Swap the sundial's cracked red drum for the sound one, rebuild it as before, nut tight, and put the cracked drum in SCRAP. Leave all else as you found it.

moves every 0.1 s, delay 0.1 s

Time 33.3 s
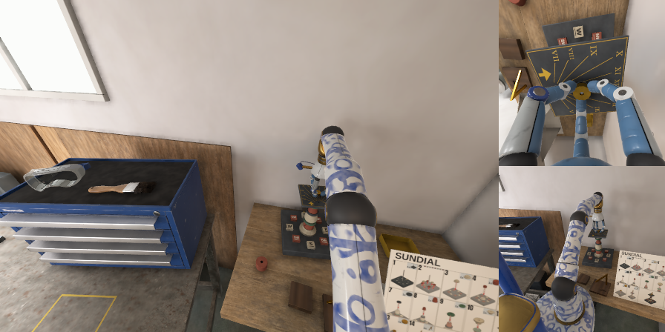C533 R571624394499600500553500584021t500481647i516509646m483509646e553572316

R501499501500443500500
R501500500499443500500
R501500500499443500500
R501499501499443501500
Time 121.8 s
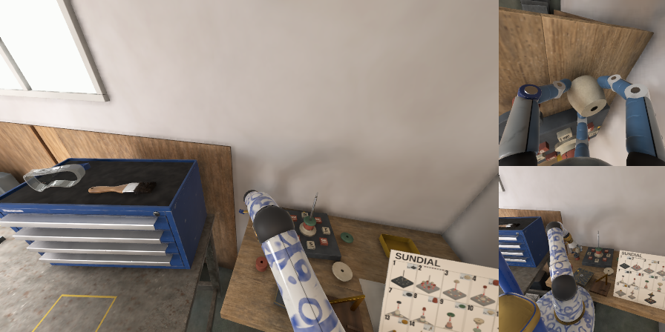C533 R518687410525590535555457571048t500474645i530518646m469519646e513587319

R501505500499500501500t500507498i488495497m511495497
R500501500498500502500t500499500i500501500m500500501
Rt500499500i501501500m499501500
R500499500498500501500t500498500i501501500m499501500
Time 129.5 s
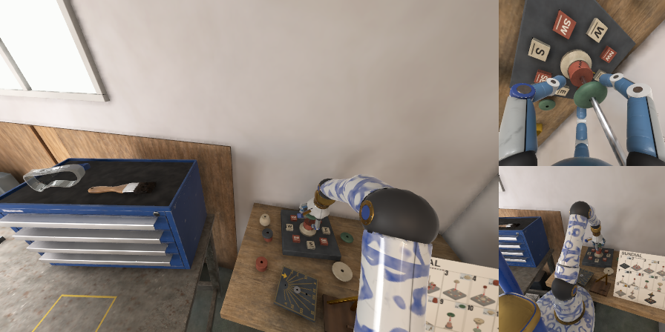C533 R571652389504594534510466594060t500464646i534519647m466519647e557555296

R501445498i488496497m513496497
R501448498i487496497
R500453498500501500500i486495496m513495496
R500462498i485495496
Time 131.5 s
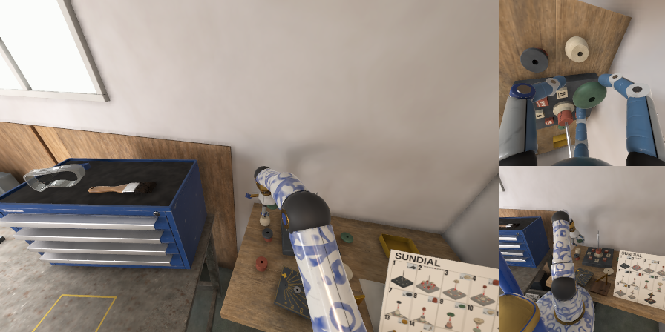C533 R523664406520594526556467576059t500464646i533518647m467518647e526574315

R491528503501503500500m520499495
R496513501i478498494m521499495
hold
hold
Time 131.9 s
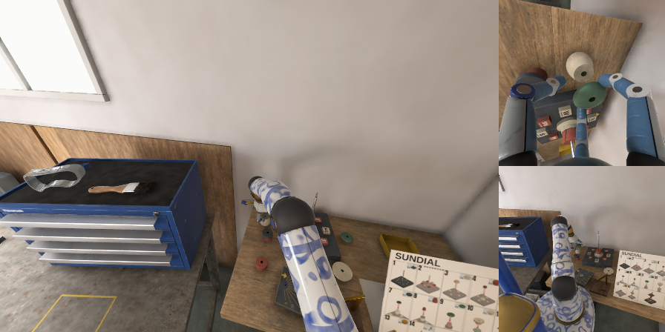C533 R521672407521594527558466574059t500464646i533518647m467519647e523579318

Ri477498494m522497494
hold
hold
R496505500i476497493m523497494
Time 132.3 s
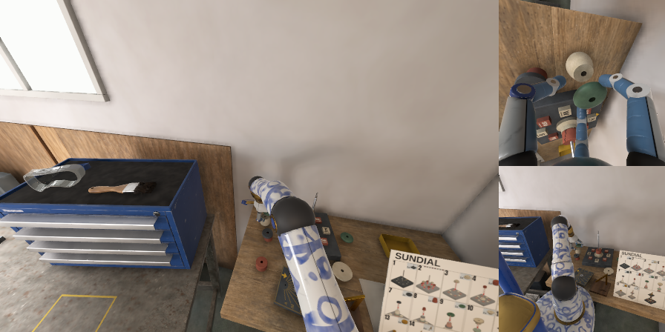C533 R521672407521594527558466574059t500464646i533519647m467519647e523578318

R491511500499501500500
R489515500498501500500
R489516500m524497493
R493514500i475497493m524496493
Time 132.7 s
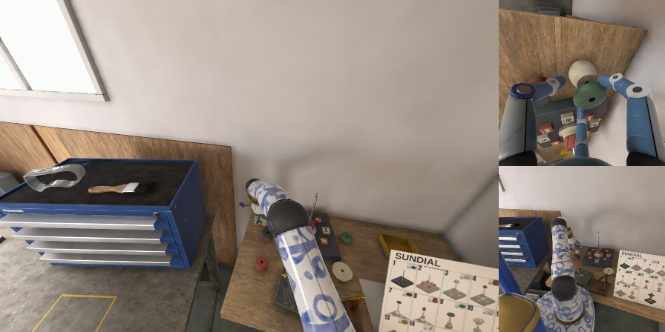C533 R517678407521595524558468574059t500464646i533519647m467519647e521583320

R497510500t500496500i478499494m521498494
R500505500t500491500i483502495m516501495
R500501499t500486500i490506497m510505497
R499499498t500483500i497509498m503509498
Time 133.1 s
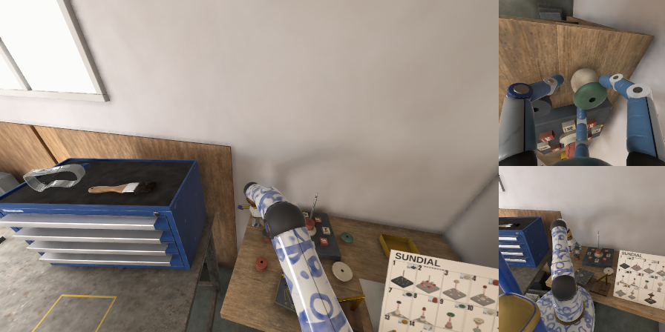C533 R516680407521595525558468575067t500456646i533522647m466521646e520585320

R499499498t500482500i505511500m495512500
Rt500482500i513514501m487514501
Rt500482500i522517500m477515501
Rt500494501i505496500m495497500
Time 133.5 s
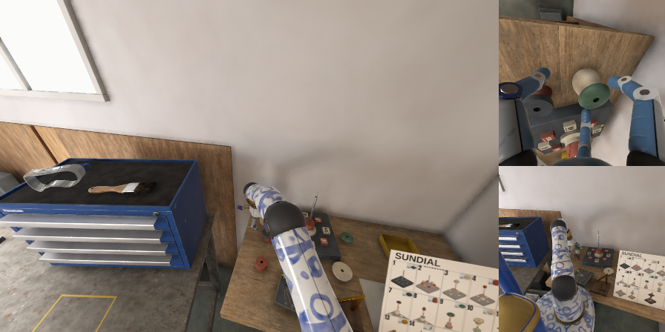C533 R516680407521595525558467574106t500434647i545537647m454537647e520584320

Rt500513500i500490499m500491499
Rt500521500i497488499m503490499
Ri499494499m501495499
Ri497496500m503496500
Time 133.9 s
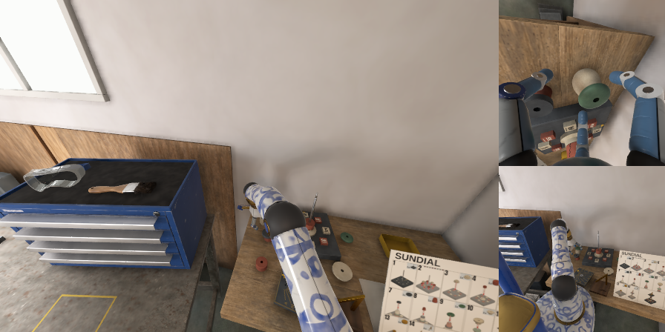C533 R516680407521595525558467574090t500449647i546528646m453528647e520584320

hold
Rt500492500m502498500
Rt500501499i491494499m510494499
Rt500501500i498499500m502499500
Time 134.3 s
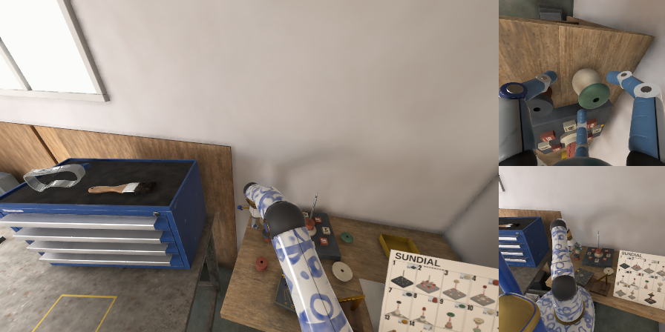C533 R516680407521595525558467575085t500447647i542524646m457525646e520584320

Rt500510499i493496499m507496499
Rt500502500i504502500m497502500
hold
hold
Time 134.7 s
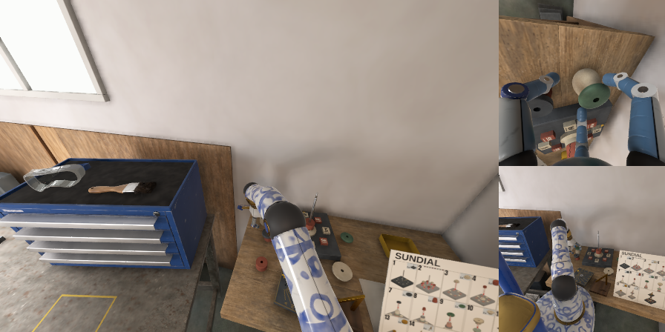C533 R516680407521595525558467575078t500453646i540523646m460524646e520584320

hold
R499496498
R498491497
R497484496
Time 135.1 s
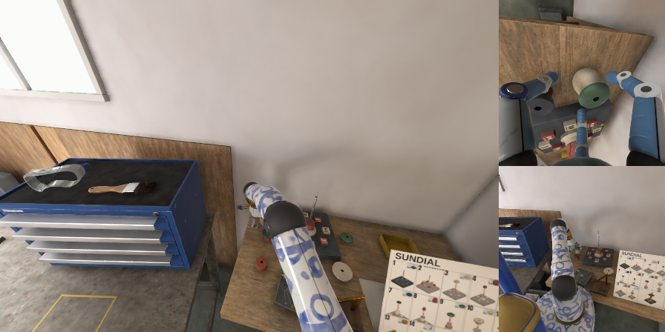C533 R515679406521595525558467574081t500452646i542524646m458525646e520583319

R498478493500499500500t500502500i498499500m502498500
R511471483500496500500t500504500i495497500m505497500
R526467473500492500500t500502500i498499500m502499500
R541469467501488500500t500504500i495497500m505497500
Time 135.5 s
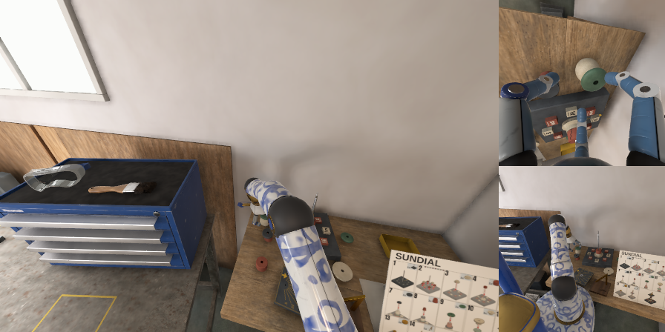C533 R520667399520594527553467578075t500454646i539523646m461523646e524570312

R549475466501486499500t500499500i501500500m499500500
R554481468501484499500t500499500
R556485470501483499500
R559490474501484500500
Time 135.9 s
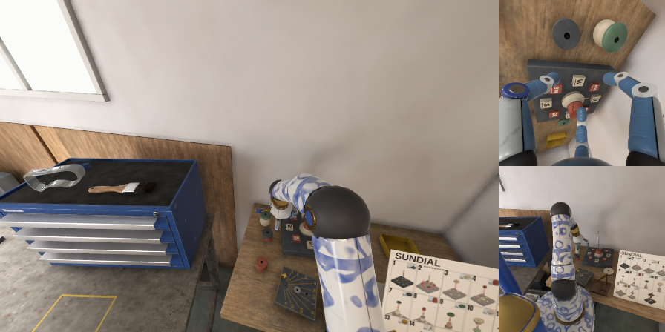C533 R542658386514593534534463587075t500454646i540522646m461522646e538554297

R560495481501484500500
R559505495501485500500e546501494
R552514507501488500500e544512507
R536517515500492500500
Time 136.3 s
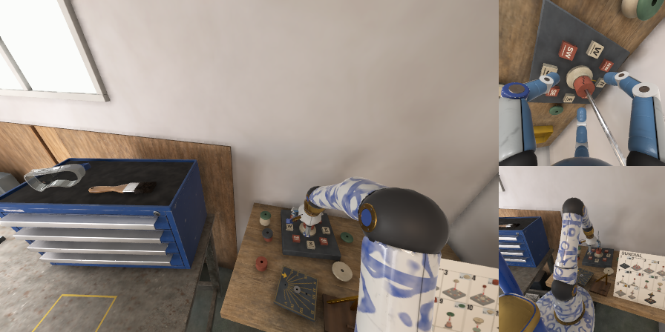C533 R566659383506592538515461591076t500454646i540523646m460523646e557553294

R518515516500495500500
R506509510
hold
hold
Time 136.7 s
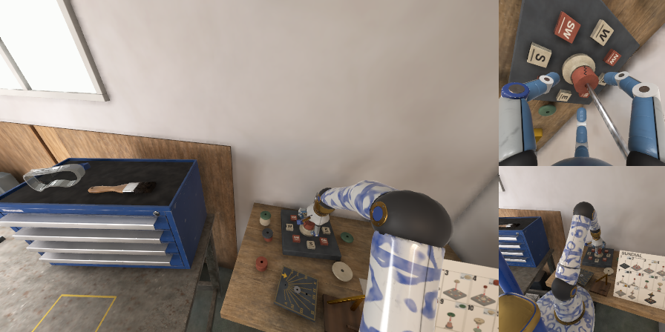C533 R571663387504592539510461592076t500454646i540523646m460523646e562557298

hold
hold
R500508504
R500517508
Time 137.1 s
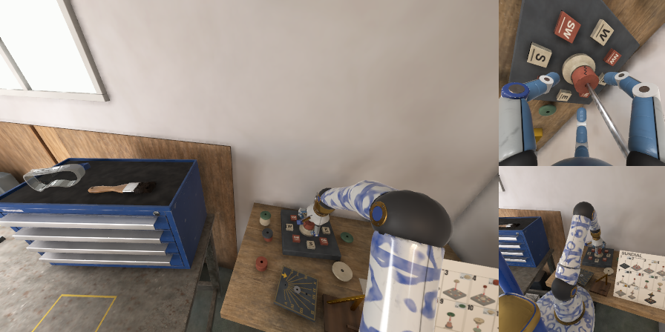C533 R570665388504592539511461592076t500454646i540523646m460523646e562558299

R501521510
R501519508
R500512504
hold
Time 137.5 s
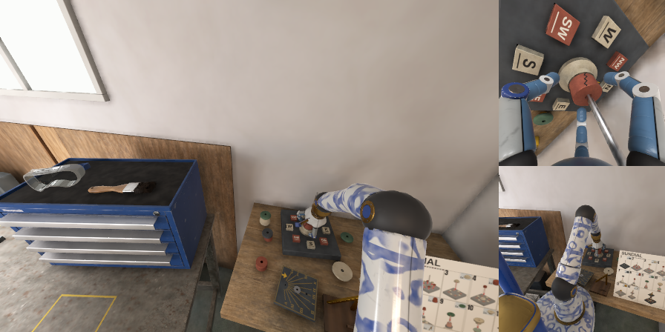C533 R571672391504592538511461592076t500454646i540523646m460523646e562562304

hold
Rt500503500i497499500m502499500
Rt500505500i496498500m504498500
hold
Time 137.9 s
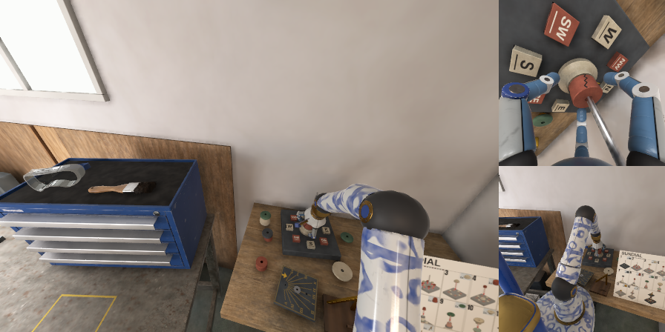C533 R571672391504592539511461591072t500456646i538522646m461522646e562562304

Rt500505500i496498500m504498500
Rt500505500i496498500m504498500
Rt500505500i496498500m504498500
Rt500505500i496498500m504498500
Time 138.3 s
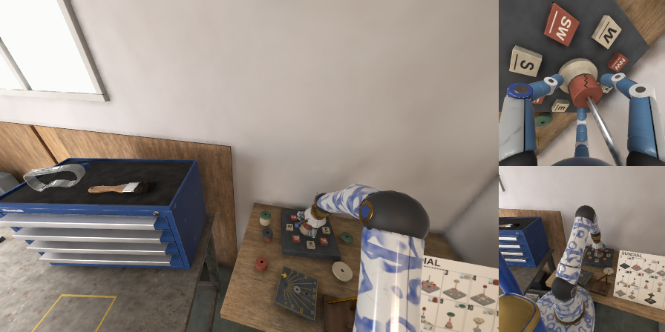C533 R571672391504592539511461591062t500462646i534520646m466520646e562562304

R501500500500499500500t500505500i496498500m504498500
Rt500505500i496498500m504498500
R500500500500500500500t500505500i496498500m504498500
Rt500505500i496498500m504498500
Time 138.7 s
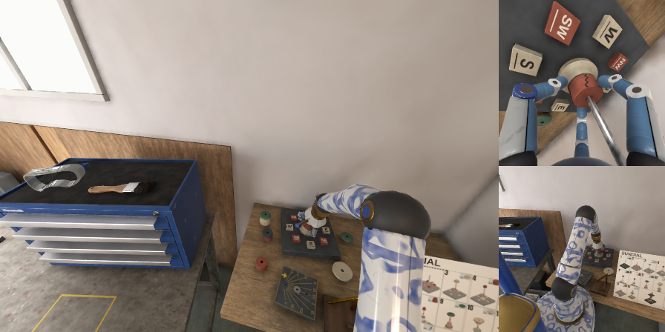C533 R571672391504592539510461591052t500468646i530518646m470518646e563562304

Rt500505500i501500500m499500500
Rt500505500
Rt500505500i501501500m499501500
Rt500504500
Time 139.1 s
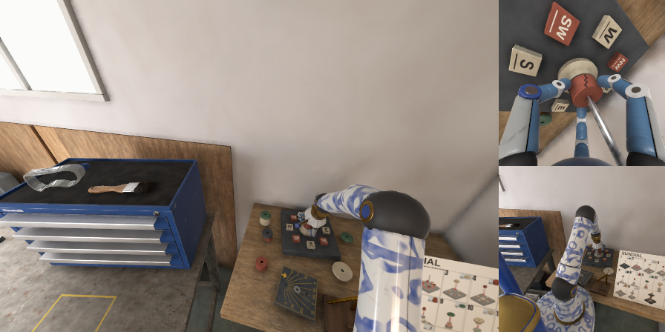C533 R571672391504592539510461591049t500474646i531518646m469518646e563562304

Rt500505500
Rt500504499i495497499m506497499
Rt500512495i484491495m517490495
Rt500519490i474485488m526485488
Rt500521489i472484487m528484487
hold
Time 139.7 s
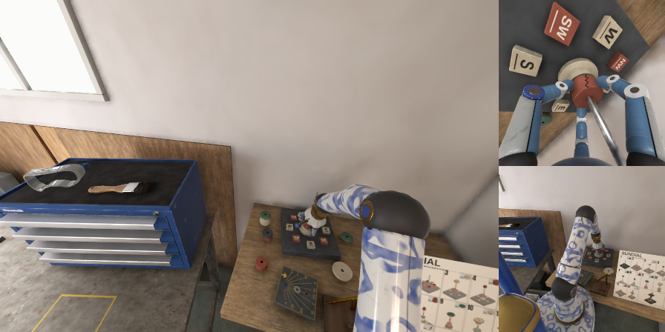C533 R571672391504592539510461591043t500478646i529516646m471516646e563562304

hold
hold
Rm527486487
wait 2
R500497500
R500492500
R500479500
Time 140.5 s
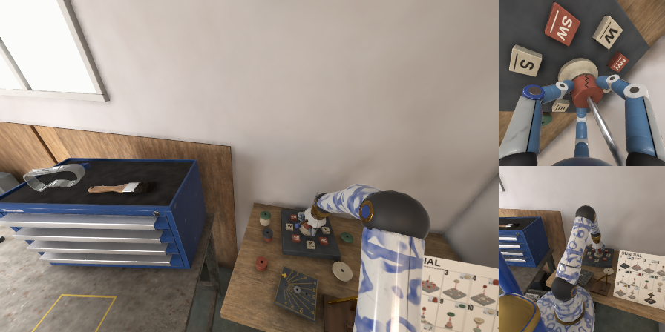C533 R571672391504592539510461591042t500478646i528516646m471516646e562562304

R501465500
R501451500
R501440499
R501435499
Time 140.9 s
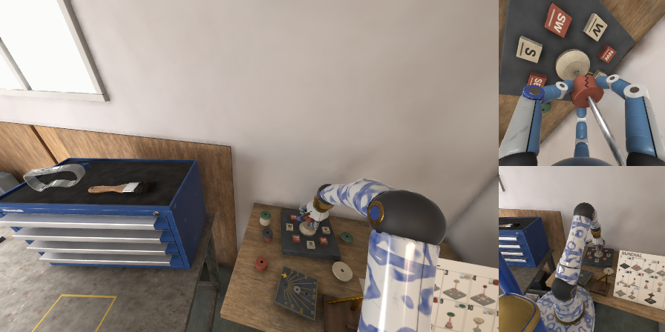C533 R571655391504592539510461591042t500478646i529516646m471516646e561555295

R501435499
R501440499
R501445499
R501456499
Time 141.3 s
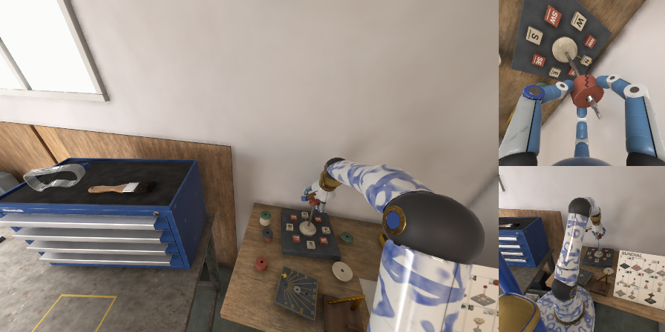C533 R571629391504592539510461591042t500478645i529516646m472516646e559549288

R501468499
R501473500
R503474499500501500500t500518491i472486486
R513481492500505500500
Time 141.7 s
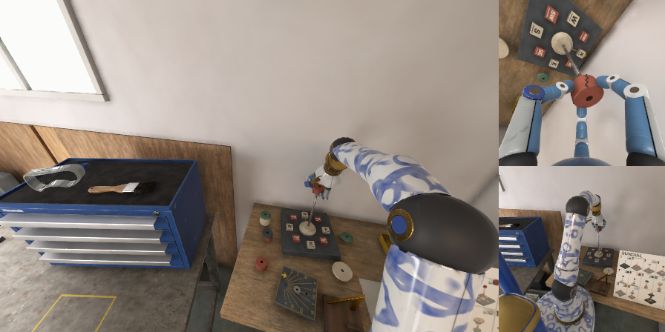C533 R571615391504592539510461591042t500478645i529516646m472516646e558548285

R526494484500510500500
R536511478500515500500
R540525476500518500500
R539535477500521500500
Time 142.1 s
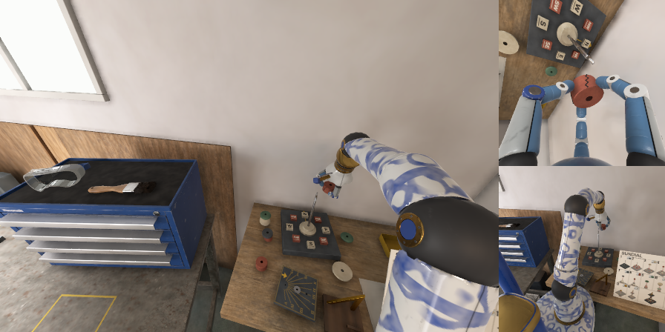C533 R583615384511592538525461589042t500478645i529516646m471515646e558546281

R537539478500524499500
R534541479500526499500
R532544480500527499500
R531546482500528500500
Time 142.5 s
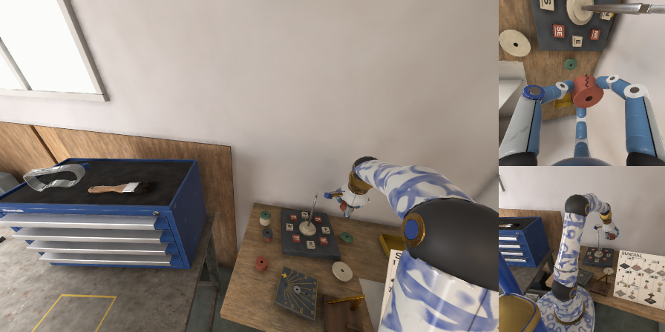C533 R600633374523592532555461574042t500478645i528516646m471515646e559547283

R529547484500528500500
R527548485500527499500
R525550485500526499500
R523551486500525499500
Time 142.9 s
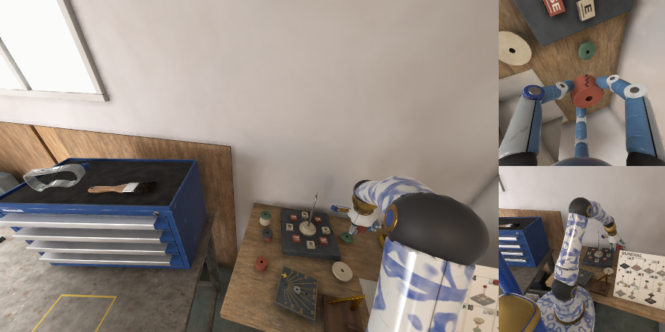C533 R612653367534592520580461546042t500478645i528516646m471515646e560554294

R522552488500523499500
R520551489500519499500
R517546491500515499500
R512536493500511500500
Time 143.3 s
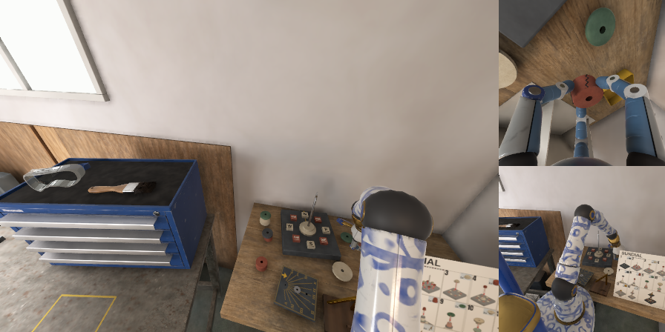C533 R622676361538592508590461519042t500478645i528516646m471515646e562565307

R507523496500506500500t500518492m528487487
R503510497
R500503499
hold
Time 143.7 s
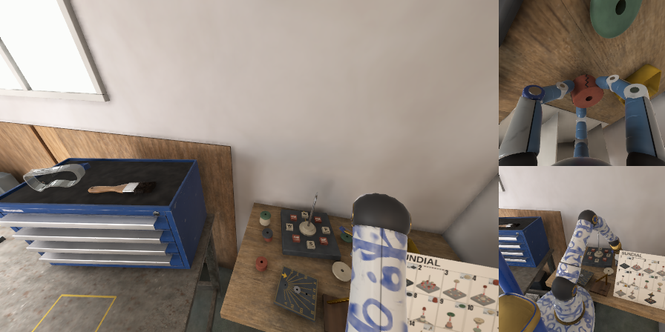C533 R624684359539592504591461512042t500478645i528516646m471515646e563570311

R500499500
hold
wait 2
R500504500500501504500e513501497
R500508501499501507500e522504496
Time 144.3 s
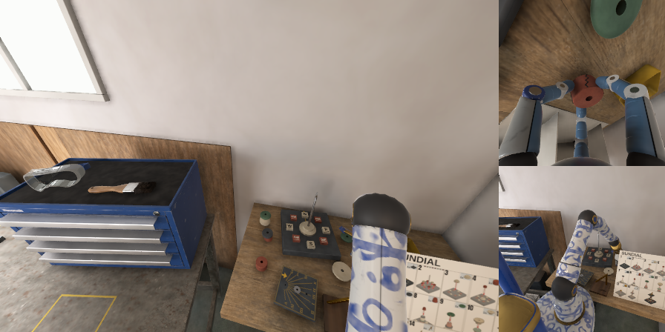C533 R624685359538592504592461512042t500478646i529516646m471515646e566570310

R501510501499500506500e517507499
R500511500t500513494i479488491m522490491
R499506500t500505498i492496498m508496498
Rt500499500i500501500m499500500
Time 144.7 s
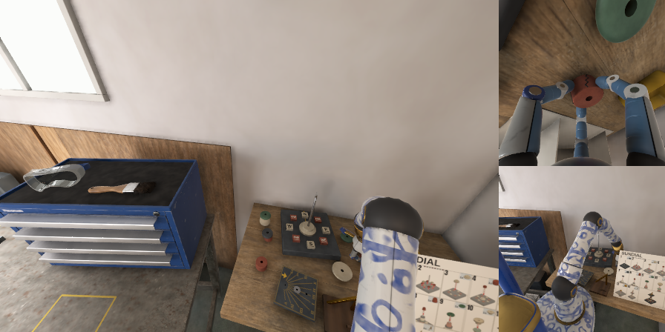C533 R624689359532595503594468512042t500478646i529516646m471516646e570572310

R500501500500500501500t500499500i501501500m499500500
Rt500498500i501501500m499501500
Rt500498500i502501500m499501500
R500500499500500501500t500492500i505502500m496503500
